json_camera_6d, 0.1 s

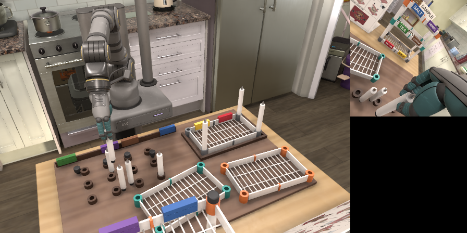R -181 47 763, 3 82 57, 8 56 -82, 9, tips 13 27 104, 20 49 106, 5 48 105. Base. Camera 663, -3 -82 -57
{"arm": {"position": [-0.181, 0.047, 0.763], "rotation": [0.996, -0.070, 0.050, 0.081, 0.563, -0.822], "gripper": 0.009, "thumb": [0.013, 0.027, 0.104], "index": [0.020, 0.049, 0.106], "middle": [0.005, 0.048, 0.105]}, "base": [0.000, 0.000, 0.000]}

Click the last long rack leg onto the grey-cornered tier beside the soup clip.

{"arm": {"position": [-0.127, 0.015, 0.794], "rotation": [0.968, -0.170, 0.186, 0.249, 0.548, -0.799], "gripper": 0.000, "thumb": [0.015, 0.042, 0.099], "index": [0.019, 0.041, 0.103], "middle": [0.005, 0.042, 0.102]}, "base": [0.000, 0.000, 0.000]}
